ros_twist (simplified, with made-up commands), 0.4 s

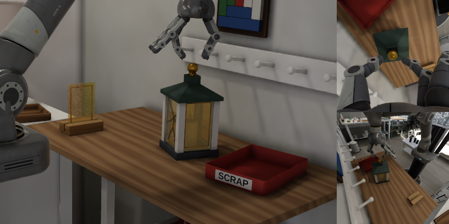R 697 -3 322, 0 0 -100, -85 53 0, 49, tips 0 -37 176, 30 123 158, 0 35 178, -30 123 158. Camera -472 -1190 561, 65 72 -25, 75 -66 4

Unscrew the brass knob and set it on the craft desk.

twist: {linear: {x: 0.004, y: 0.006, z: -0.080}, angular: {x: 0.00, y: 0.00, z: 0.00}}
gripper: {position: 0.049}
thumb: {thumb_x: 0.000, thumb_y: 0.000, thumb_z: 0.000}
index: {index_x: 0.000, index_y: 0.000, index_z: 0.000}
middle: {middle_x: 0.000, middle_y: 0.000, middle_z: 0.000}
ring: {ring_x: 0.000, ring_y: 0.000, ring_z: 0.000}
